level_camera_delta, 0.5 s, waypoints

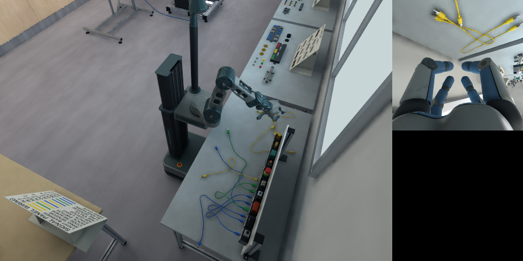R 540 1192 1024, 65 70 30, 15 -51 85, 33, tips 0 -26 157, 26 0 158, 0 26 157, -26 0 158. Base. Camera 1385, -1 81 59, 100 1 0

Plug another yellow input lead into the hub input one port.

R505633512501476498500i500500500m500500500r500500500
